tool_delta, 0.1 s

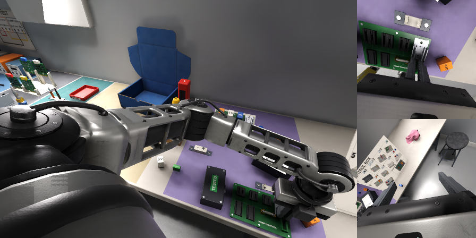R 520 67 -162, 63 74 23, 34 0 -94, 110. L 293 492 178, 0 100 0, 94 0 -35, 8. Base. Head 48 40. Camera 1345, 0 64 77, 100 0 0

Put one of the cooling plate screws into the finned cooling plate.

L500500500500500500515 B500500500
